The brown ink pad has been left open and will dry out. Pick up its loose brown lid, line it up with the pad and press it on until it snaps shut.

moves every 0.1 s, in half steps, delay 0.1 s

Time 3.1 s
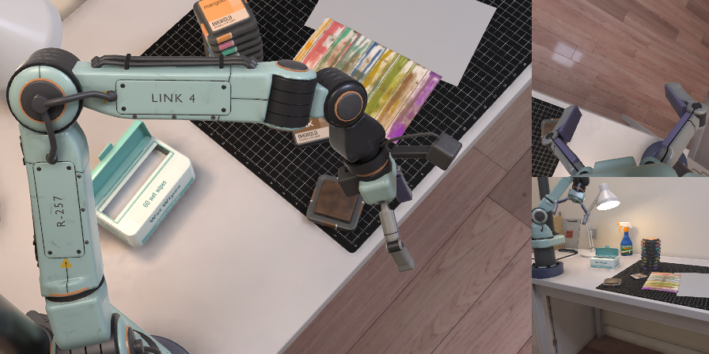C564 R523719338538584462491462408092e439663355

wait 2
R502506506500500498500
R507512516500498496500
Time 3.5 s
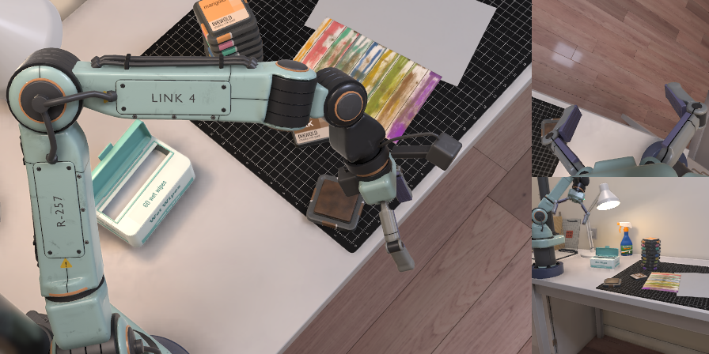C564 R524719338538584462491462408092e439663355

R512522525498498494500e504506508
R514532537498496492500e506508508
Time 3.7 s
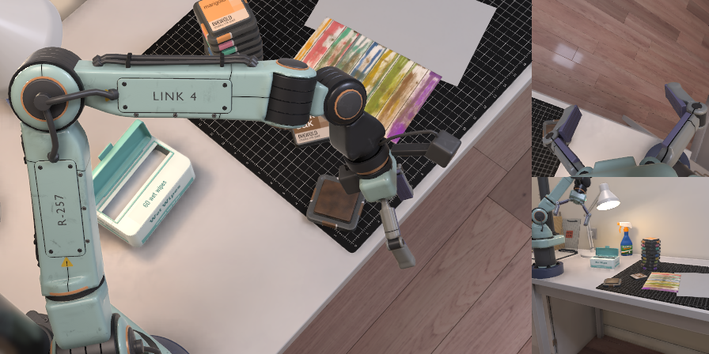C564 R524720340539584462491462408092e439664356

R517542547499494490500e509510512
R517552557499492488500e509516515
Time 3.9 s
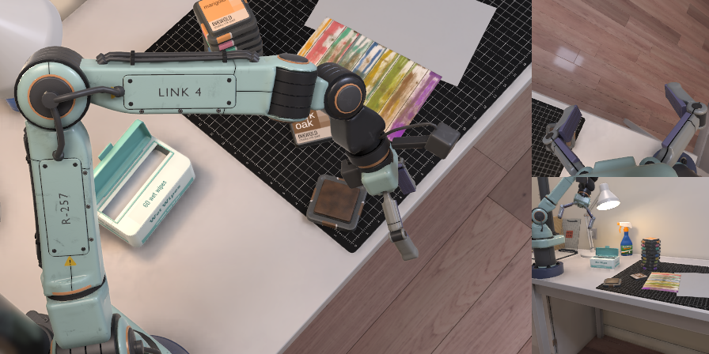C564 R526724345543582462491462408092e440665357

R516560567501490486500e511518517
R510570576501488486500e511520519
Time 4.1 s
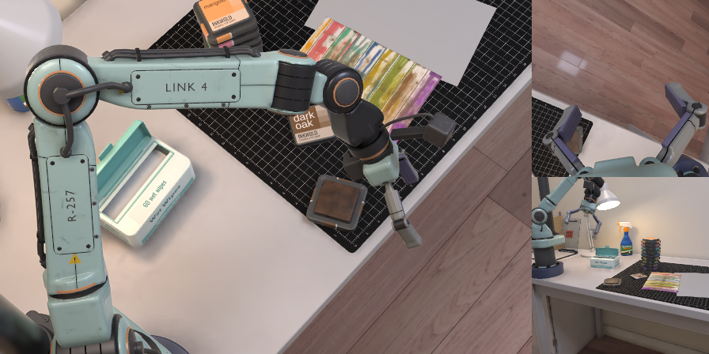C564 R527728349546580463492462408092e441666358

R503576582505486484500e511522519
R495582588507484484500e511524519
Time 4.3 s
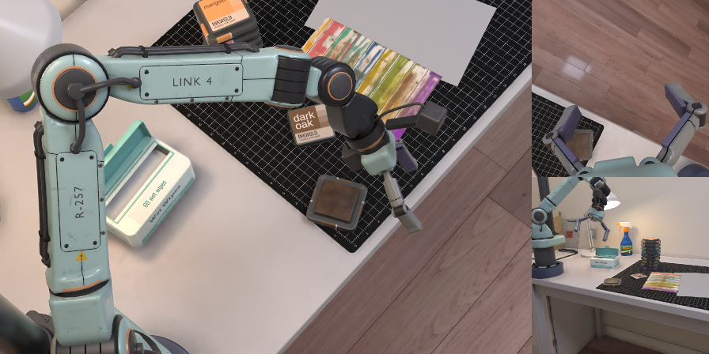C564 R528737358553578466494463407092e442669361

R485586591509484485500e513524519
R473586594511484487500e513526519
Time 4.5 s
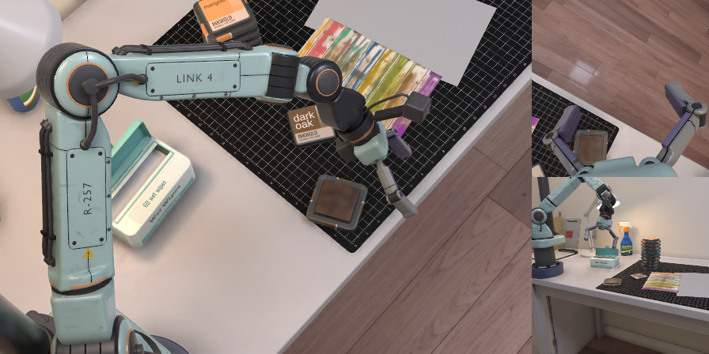C564 R528743365557576470496465406092e443670362

R462584594513482487500e513526517
R452582595517482489500e513524517
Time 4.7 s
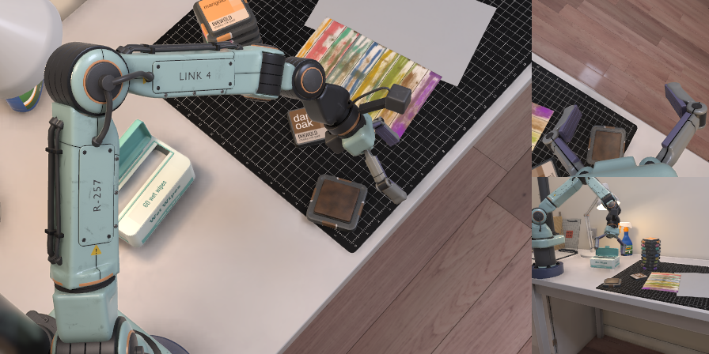C564 R525751374562574475500469405092e444673364

R441576592519482491500e513524515
R435568586520482495500e511522513
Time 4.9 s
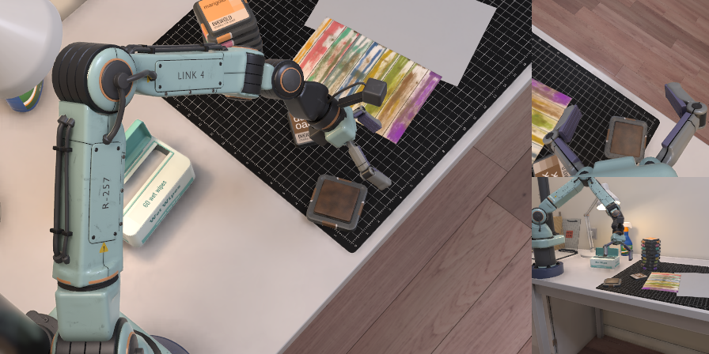C564 R521759383566573483504474404092e446675365

R431556578522484497500e511520511
R430548572522486497500e511518509
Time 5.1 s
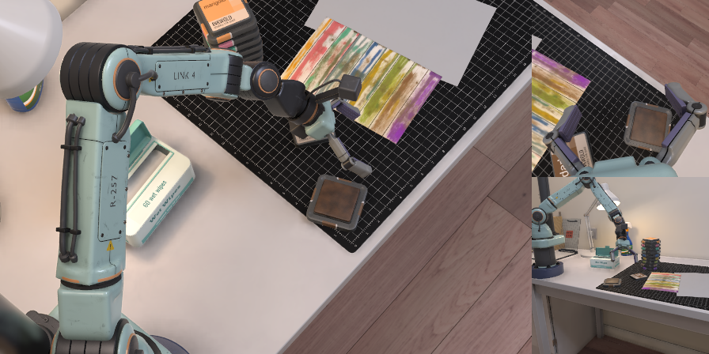C564 R514765391568573492510480402092e447677367

R432538564520488499500e510516507
R435528556518490499500e508514508
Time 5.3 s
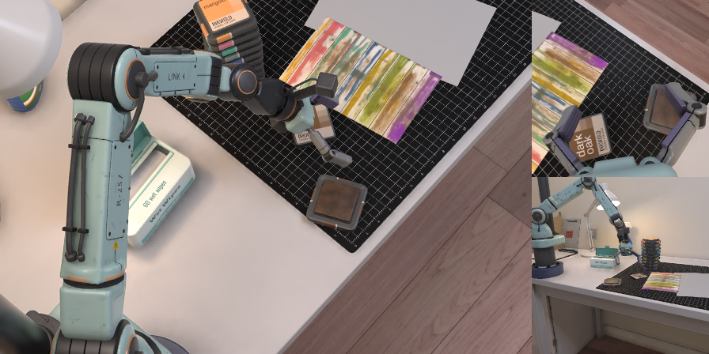C564 R508770398569572500514487402092e448679368

R443520545516492501500e508510506
R454514537514492501500e506508504
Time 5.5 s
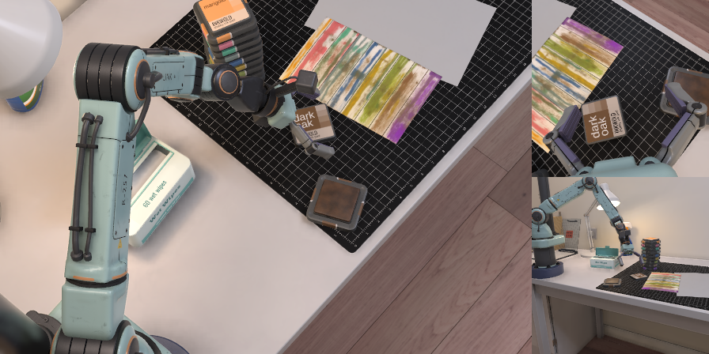C564 R502772403569572506517493402092e448681369

R465508526512494501500e506506502
R475504518508496500500e504504502
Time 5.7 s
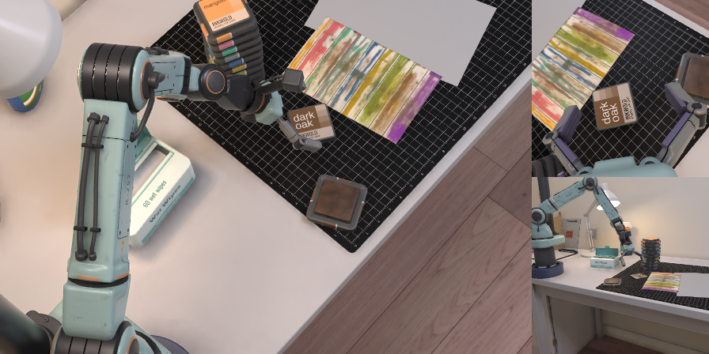C564 R498773406569572511519497402092e449682369

R486502509
hold
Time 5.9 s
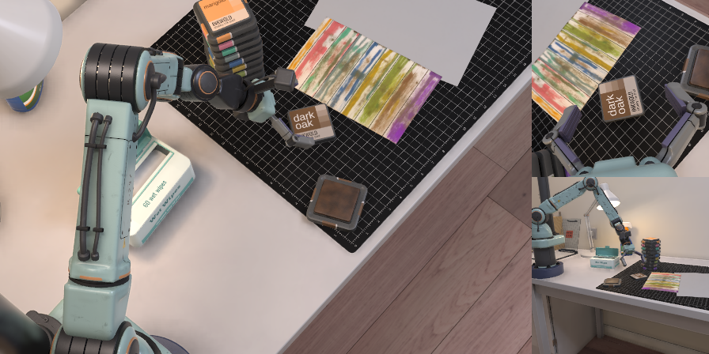C564 R495774408569571514520500402092e450682369

hold
hold
R504512502500500500489
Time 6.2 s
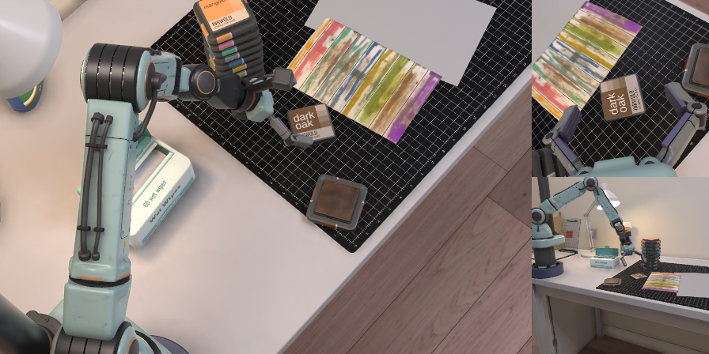C564 R495774408569571514520500402092e450682369

R508526506
R512538507
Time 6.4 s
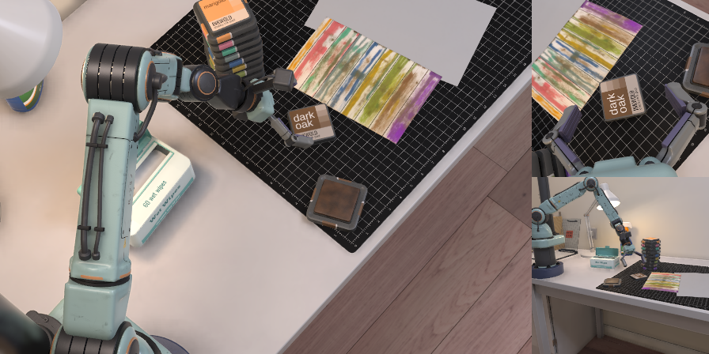C564 R496775408569571514520500402092e450683370

R512544507500498502500
R510542507
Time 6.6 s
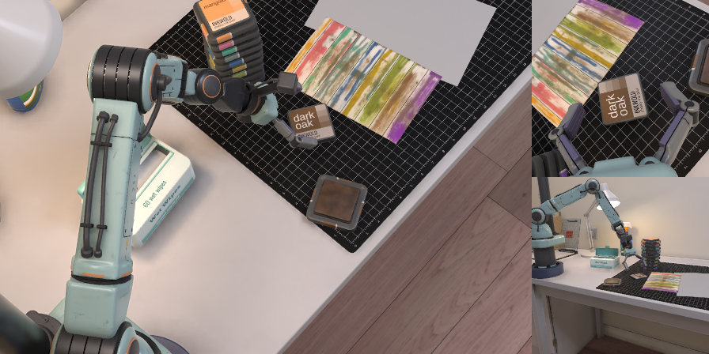C564 R497779409569571514520500402082e450686371

R506534506
R502524504
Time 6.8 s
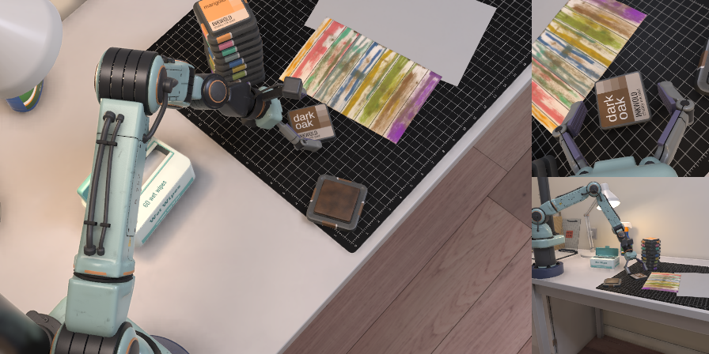C564 R498783410568572514521500402081e451691373

R502516502
hold
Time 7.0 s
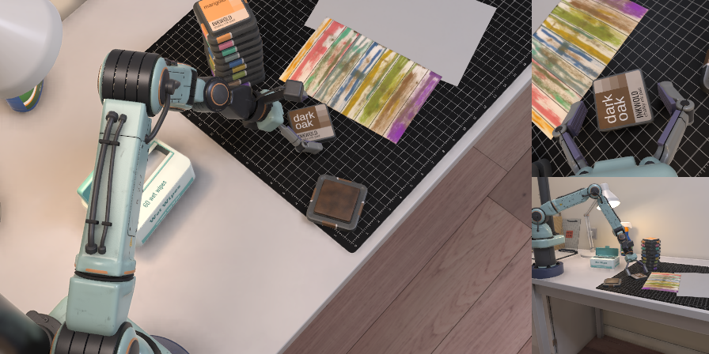C564 R498785410568572514521500402081e451691373

hold
hold
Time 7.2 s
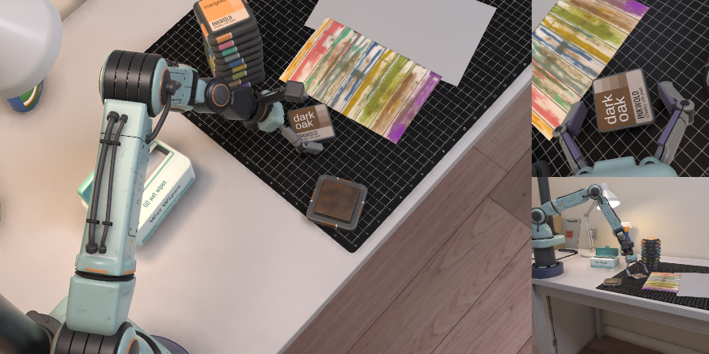C564 R498785410568572514521500402081e452692374

R500500500500500500460
R500500500500500500460
R500500500500500500460
